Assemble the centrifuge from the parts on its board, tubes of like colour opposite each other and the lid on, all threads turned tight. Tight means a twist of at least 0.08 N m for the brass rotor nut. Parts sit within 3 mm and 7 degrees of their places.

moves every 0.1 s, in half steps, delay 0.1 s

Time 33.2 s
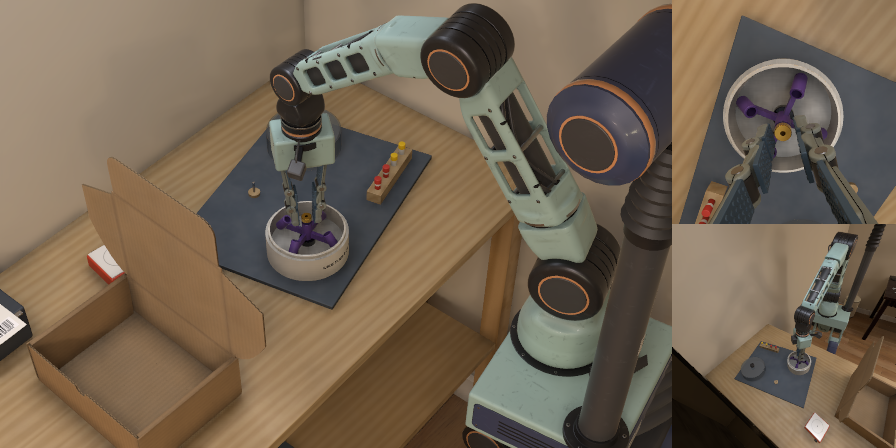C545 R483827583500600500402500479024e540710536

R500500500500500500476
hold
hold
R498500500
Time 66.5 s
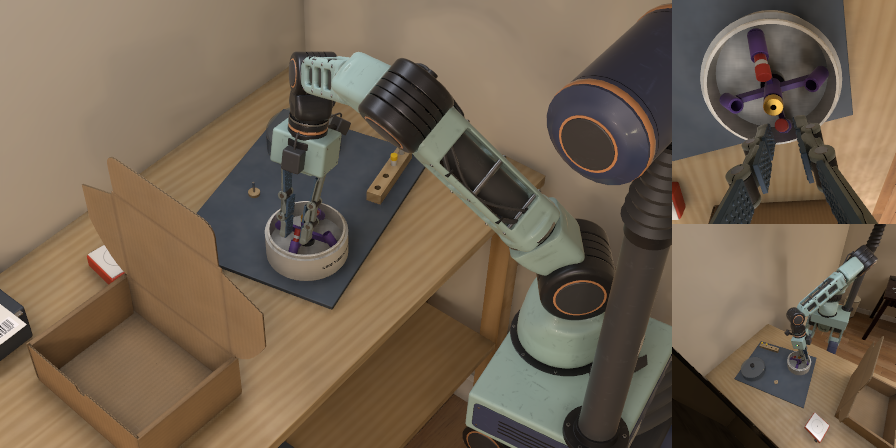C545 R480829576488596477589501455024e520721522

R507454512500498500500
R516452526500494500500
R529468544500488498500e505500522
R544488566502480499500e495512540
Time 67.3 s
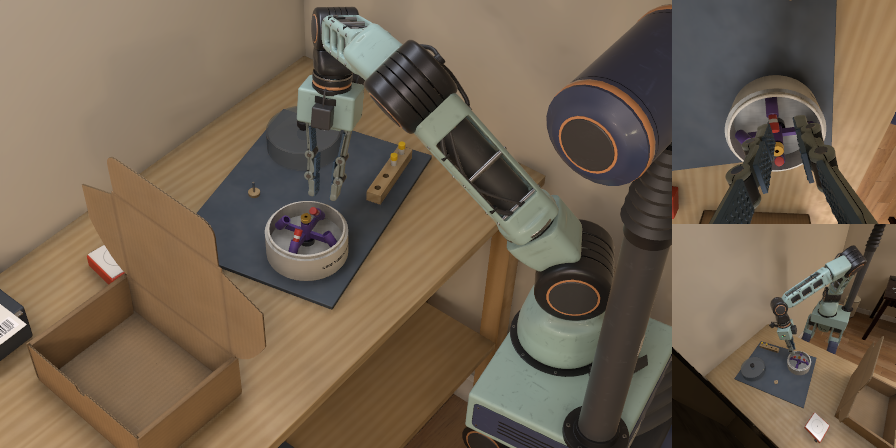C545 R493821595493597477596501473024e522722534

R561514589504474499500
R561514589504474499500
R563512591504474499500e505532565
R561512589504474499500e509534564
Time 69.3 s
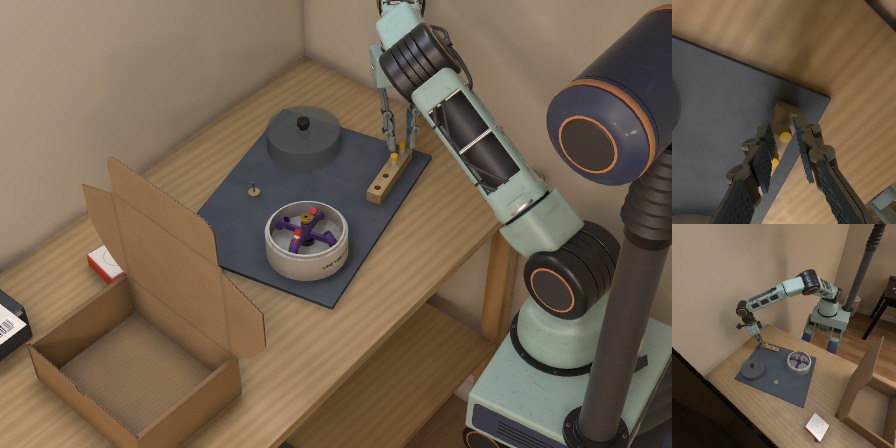C545 R524838643504598483598500520024e528743572

R500500500500500500485
hold
hold
hold
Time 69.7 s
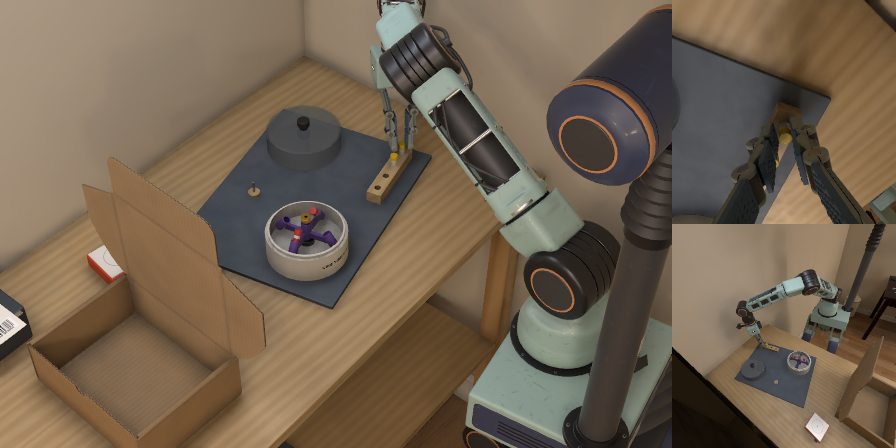C545 R525838643504598483598500520013e528743572

hold
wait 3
R500476500
R499450498
R496436493502498500500e503472478
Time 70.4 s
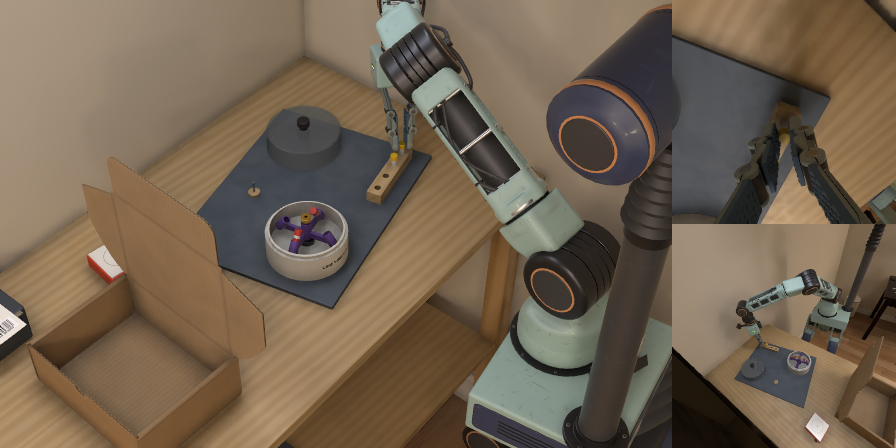C545 R525836643504598483598500520012e528742572

R489438485504492501500e498466467
R471450464510482502500e492448438
R458468443516474504500e490434413
R451478431519470507500e495432400
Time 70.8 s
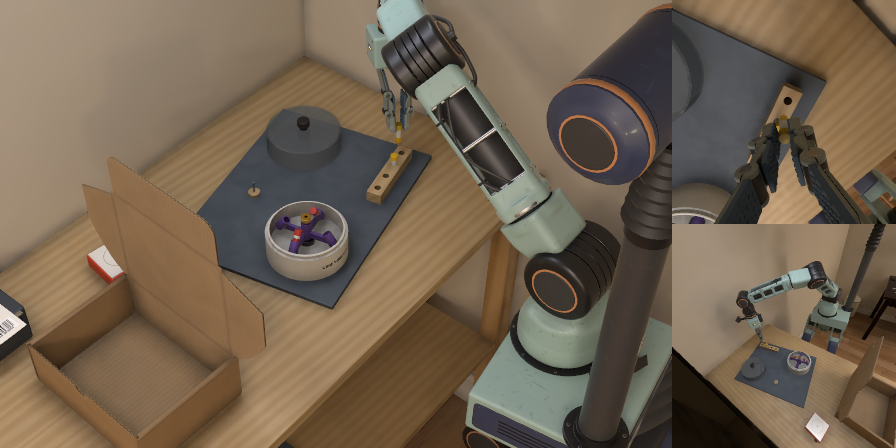C545 R522823639503599487596500527012e528733564

R449484430519470507500
R450488433517470508500
R450486435516470510500
R450486433516470510500
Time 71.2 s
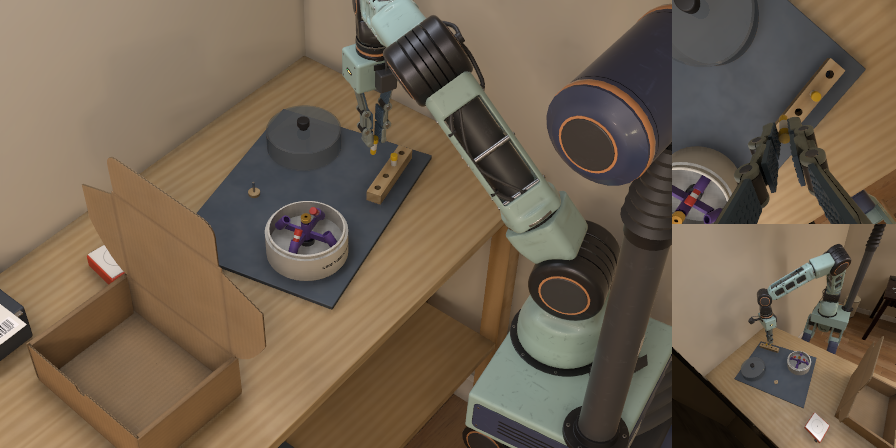C545 R510820624499600502588500548012e529719543

R448486432516470510500
R448488432516470512500
R449488430513468513500
R451488431513468515500
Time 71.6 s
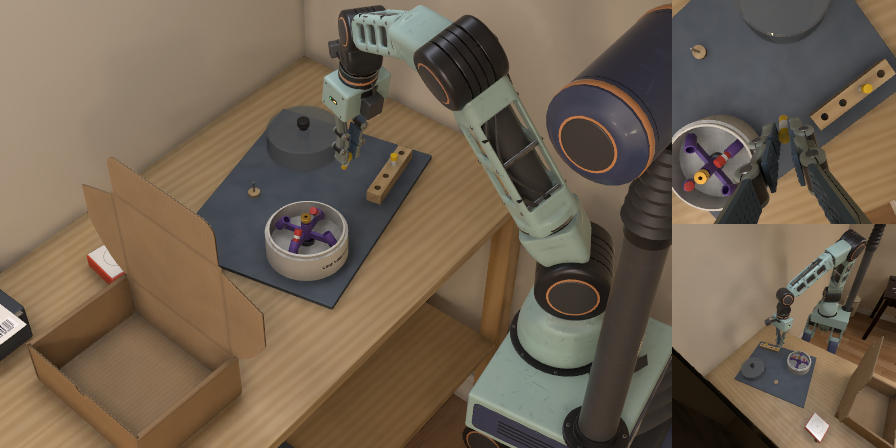C545 R499817609488598514574499567012e539709528

R449486430513470515500
R449486430510470517500
R450492433508470516500
R458510445507474514500
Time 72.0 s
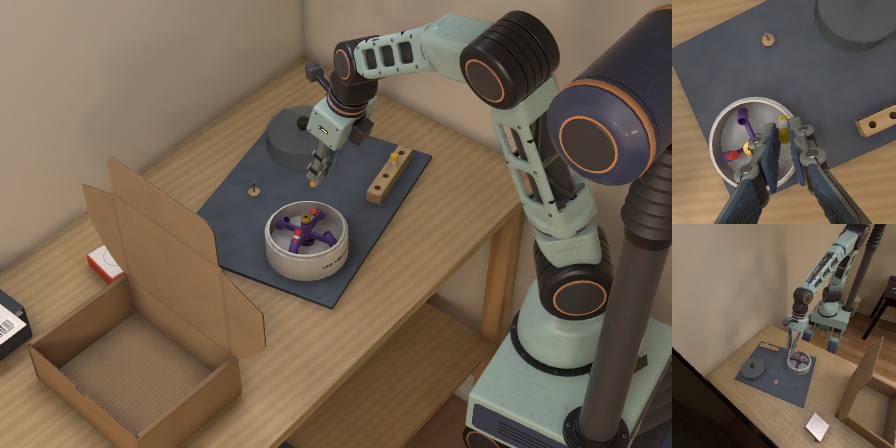C545 R488814593473594519556499583012e552702521

R469530458505480512500
R483540477e483506502
R496536493
R500522498
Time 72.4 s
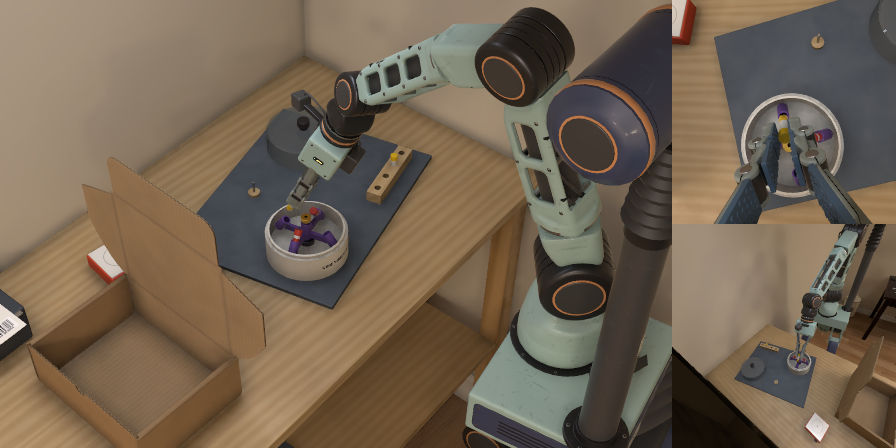C545 R481819584463591519544500590012e554701521

hold
hold
hold
R498508501500498502500
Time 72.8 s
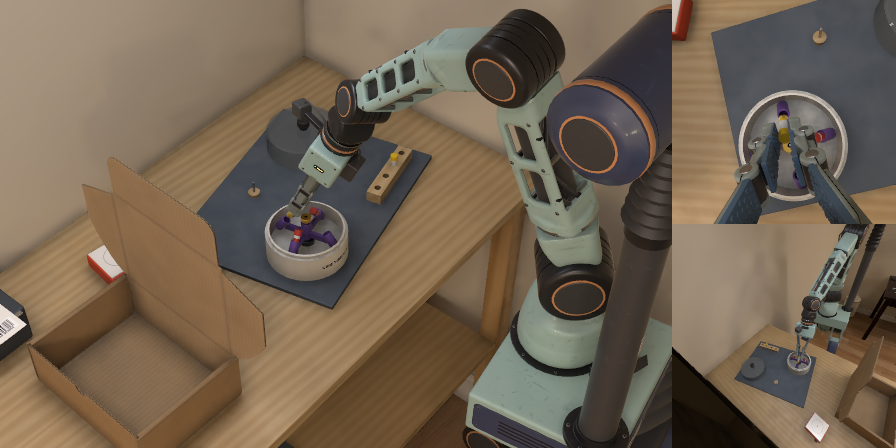C545 R481822584463591518544500590012e552702521

R497514503497496503500
R497516505
R495514505
R488520505
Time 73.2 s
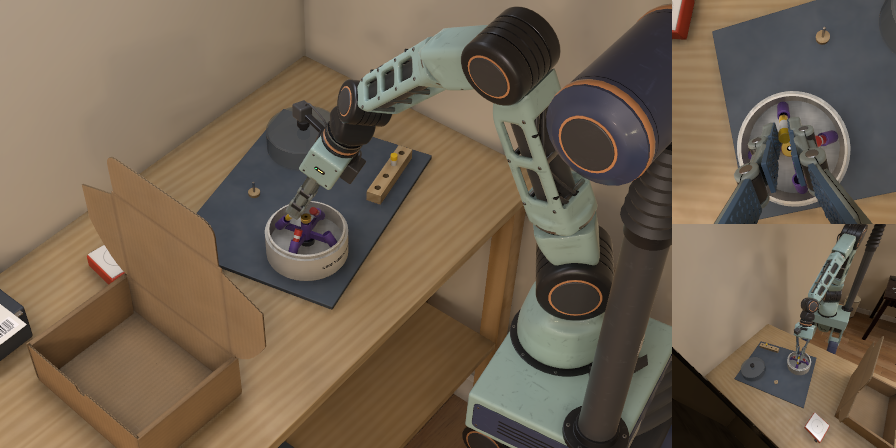C545 R481824584461591517542502591012e551703524

R484524506
R486522507
R491514504
hold
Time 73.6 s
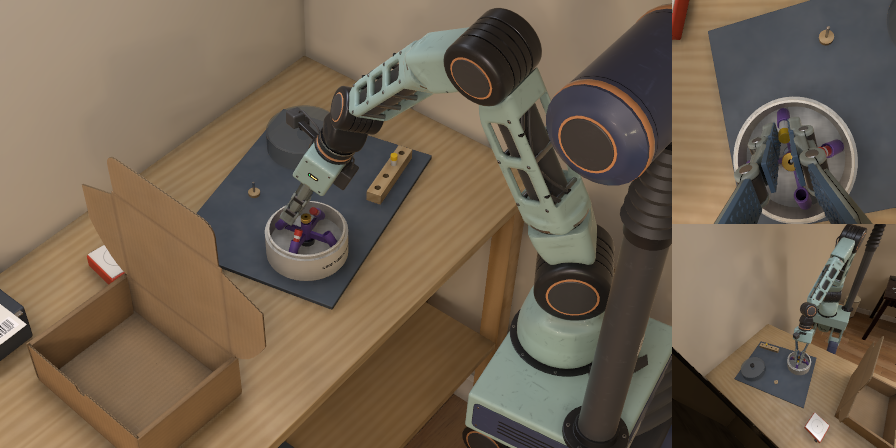C545 R478829586461591517542502591012e546705526

hold
R500500500
hold
R500500500500500500512
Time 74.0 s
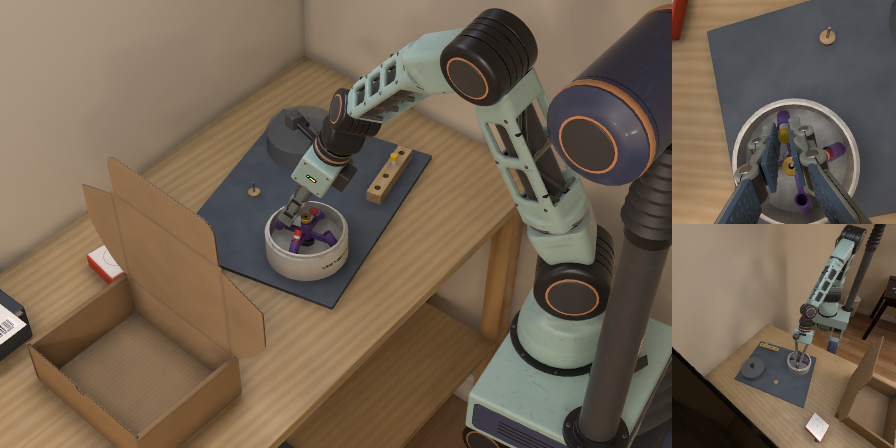C545 R477830586461590517542502591012e545705527

R500500500
hold
hold
hold
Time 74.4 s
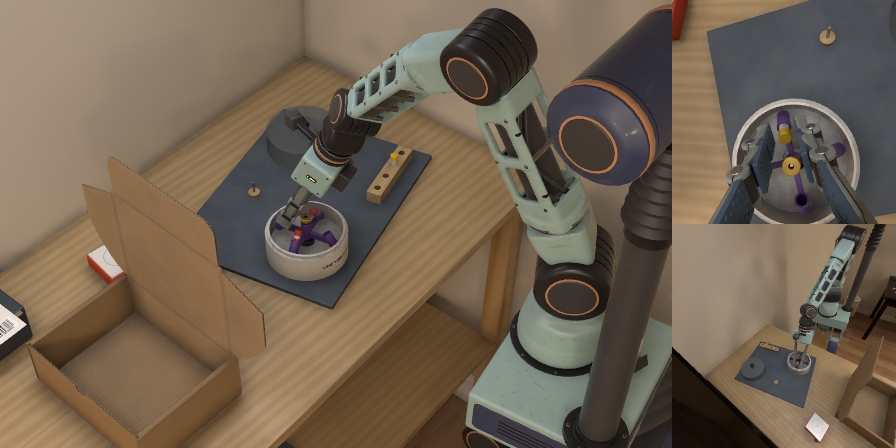C545 R477830586461590517542502591024e545705527

hold
R507478497
R517456496
R528454511
R535468533
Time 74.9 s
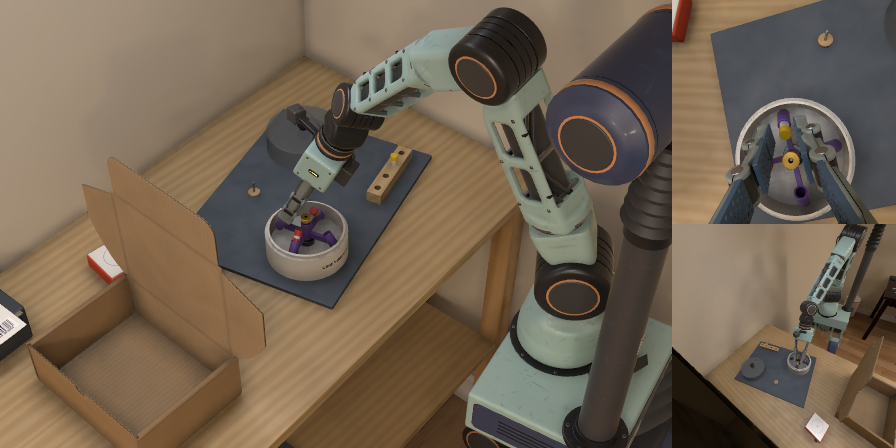C545 R479825585461590517542502591024e549704524

R550488557499500496500
R565504571
R570514576499500496500e486510534
R572516577497502495500
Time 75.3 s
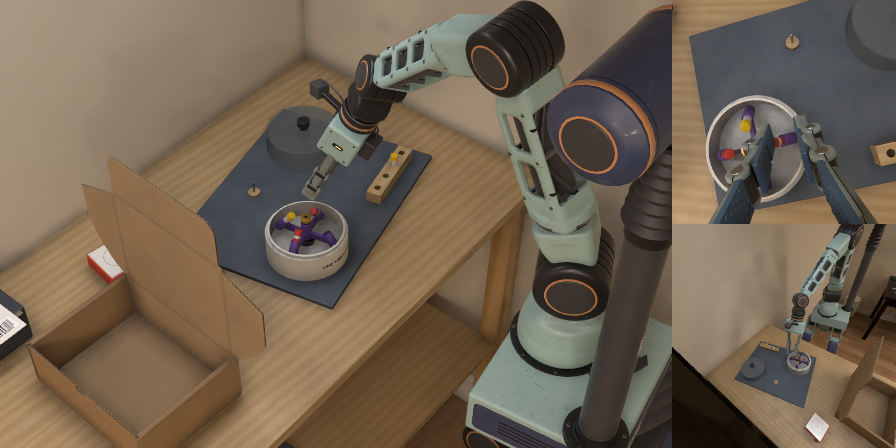C545 R490821597462591516542501591024e553703528

R570514576499502494500
R574512579499500494500
R572512579499500496500
R570514576499500496500
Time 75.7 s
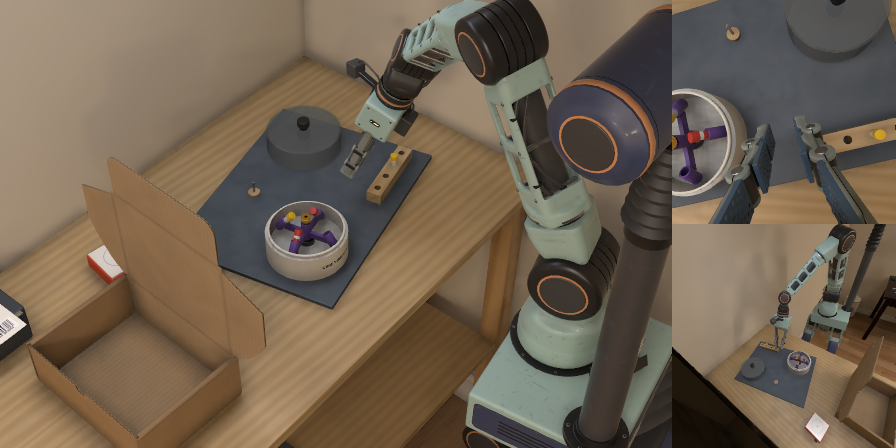C545 R506824614466593515543501591024e549706537

R567516572499500496500
R559516563e488524549
R539522542500502498500
R521524524
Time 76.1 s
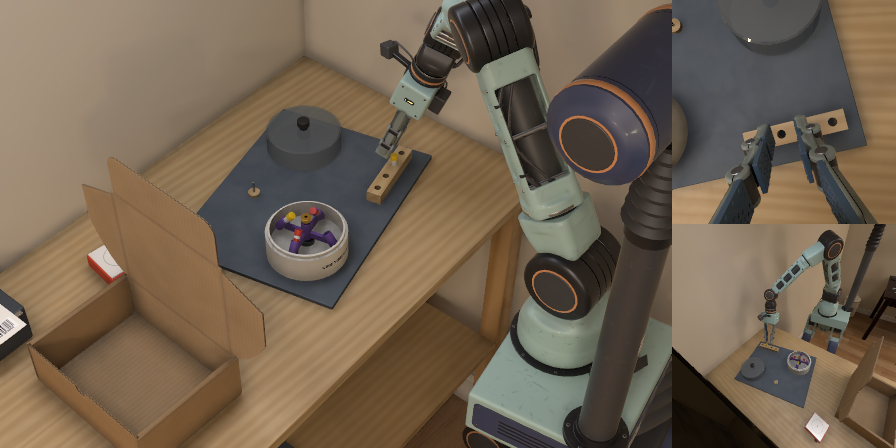C545 R520828630468594514542501591024e547711549

R508516510
hold
hold
hold
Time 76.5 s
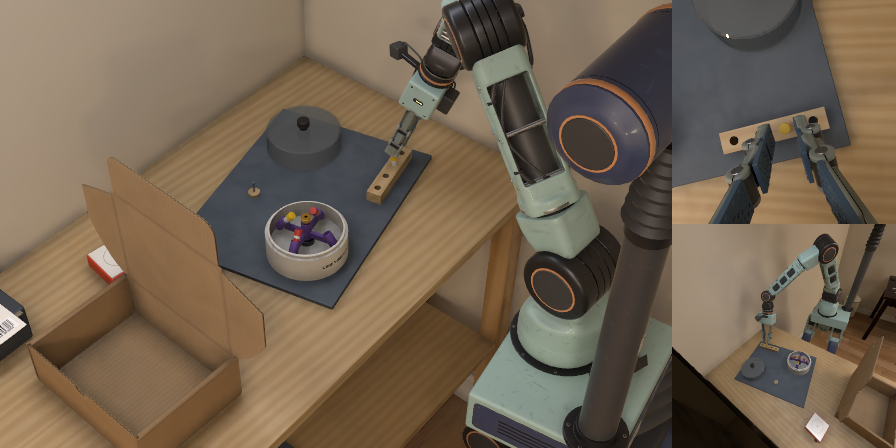C545 R523831633468594514543501590024e546713553

R500516498500500498500
R503530497
R500534498
R502528500
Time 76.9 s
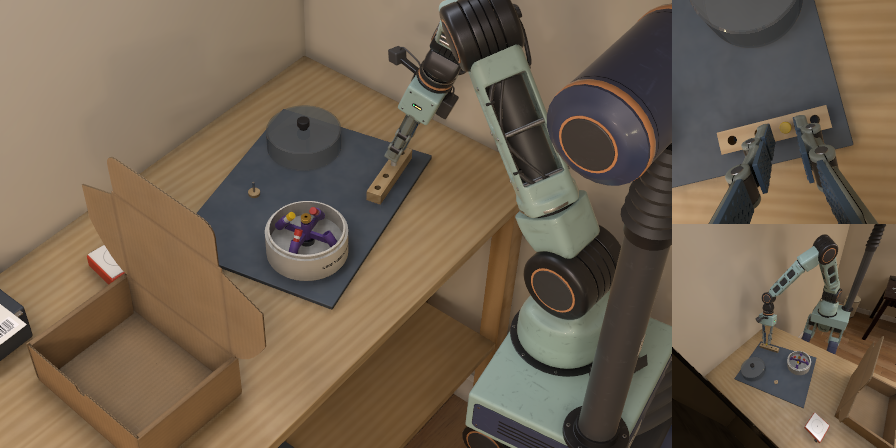C545 R523834632469594515543500590024e546714554

R500516500
R500504500
hold
R500498500500500500485
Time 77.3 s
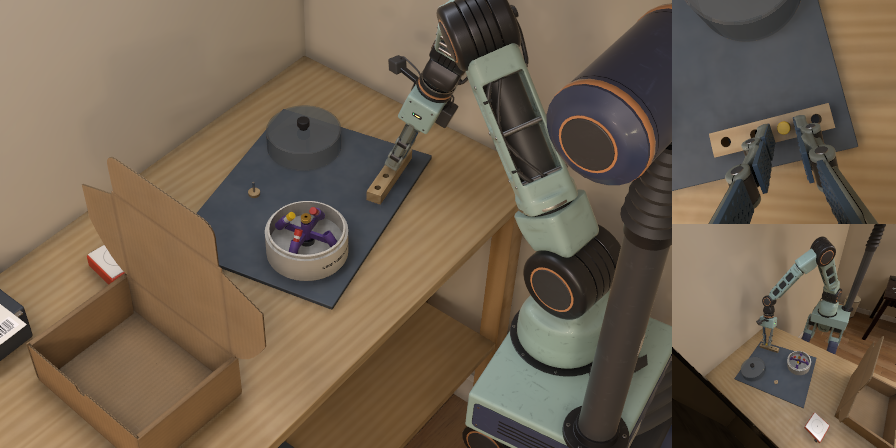C545 R523838632469594515543500590024e545715556

hold
R500500500
hold
hold
